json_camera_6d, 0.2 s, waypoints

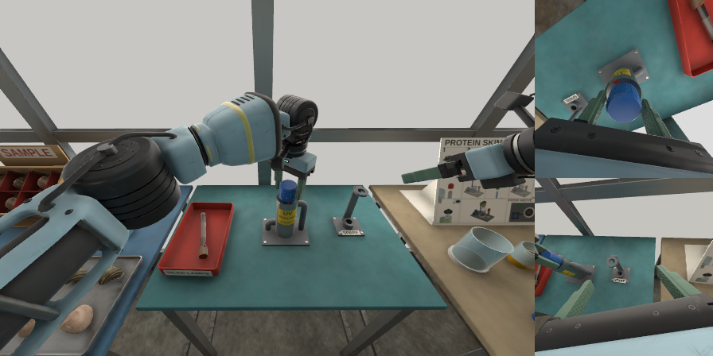R 352 -12 386, -22 19 96, 95 -19 26, 110. L 60 33 500, 0 80 60, -76 -39 52, 60. Base. Head 2 36. Camera 506, 0 -81 -59
{"right": {"position": [0.352, -0.012, 0.386], "rotation": [-0.232, -0.963, 0.138, 0.947, -0.192, 0.257], "gripper": 0.110}, "left": {"position": [0.060, 0.033, 0.500], "rotation": [-0.652, 0.457, -0.605, -0.758, -0.390, 0.523], "gripper": 0.060}, "base": [0.000, 0.000, 0.000], "head": [0.028, 0.628]}

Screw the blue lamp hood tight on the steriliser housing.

{"right": {"position": [0.351, -0.012, 0.385], "rotation": [-0.233, -0.963, 0.137, 0.947, -0.192, 0.256], "gripper": 0.110}, "left": {"position": [0.059, 0.033, 0.498], "rotation": [-0.683, 0.439, -0.583, -0.730, -0.410, 0.547], "gripper": 0.065}, "base": [0.000, 0.000, 0.000], "head": [0.029, 0.628]}
